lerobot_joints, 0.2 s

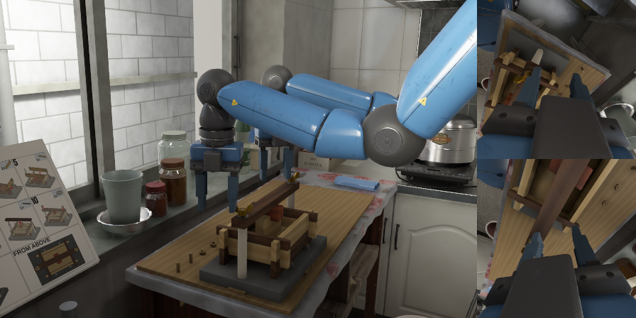R joints -18 26 80 1 -107 -108, 559 -53 200, -1 0 -100, 81 59 0, 50. L joints -3 26 80 0 -107 109, 585 197 200, 0 0 -100, 96 28 0, 50. Torso joints 830. Base. Camera 201 915 496, 41 -88 -24, -90 -43 1
{"right_j1.pos": -17.7, "right_j2.pos": 26.4, "right_j3.pos": 79.9, "right_j4.pos": 0.7, "right_j5.pos": -106.7, "right_j6.pos": -108.0, "right_grip.pos": 53, "left_j1.pos": -2.8, "left_j2.pos": 26.4, "left_j3.pos": 80.0, "left_j4.pos": -0.2, "left_j5.pos": -106.5, "left_j6.pos": 108.7, "left_grip.pos": 53, "t1.pos": 829.5, "forward.pos": 0.0, "left.pos": 0.0, "turn_left.pos": 0.0}

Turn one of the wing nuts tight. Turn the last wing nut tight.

{"right_j1.pos": -14.4, "right_j2.pos": 27.4, "right_j3.pos": 78.3, "right_j4.pos": 0.4, "right_j5.pos": -105.5, "right_j6.pos": -117.9, "right_grip.pos": 53, "left_j1.pos": -6.3, "left_j2.pos": 27.8, "left_j3.pos": 78.0, "left_j4.pos": -0.2, "left_j5.pos": -105.5, "left_j6.pos": 118.6, "left_grip.pos": 53, "t1.pos": 829.4, "forward.pos": 0.3, "left.pos": 0.1, "turn_left.pos": 0.0}
